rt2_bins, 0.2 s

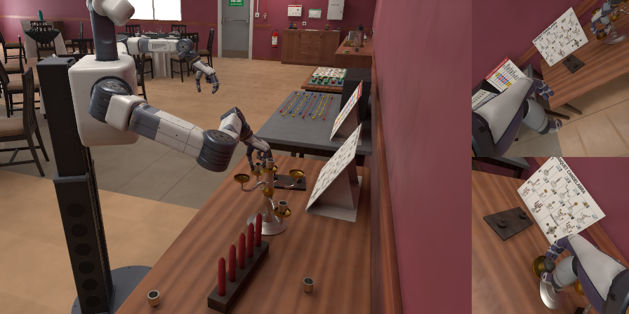R 572 -58 177, 0 -1 -100, 100 -7 0, 31, tips 15 23 124, 24 69 125, 6 68 125, -10 42 56, -22 41 51. L 429 400 373, 0 0 -100, -91 42 0, 55, tips 15 -12 125, 24 -82 125, 6 -82 126, -10 -40 66, -21 -39 59. Base. Camera 223 -1291 769, 19 90 -40, 98 -20 2

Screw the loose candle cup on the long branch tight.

0 128 128 128 129 128 207 164 128 128 128 128 128 128 128 129 128 128 127 130 128 128 128 128 128 128 128 128 128 108 128 128 128 128 128 128 128 128 128 128 128 128 128 128 128 128 128 128
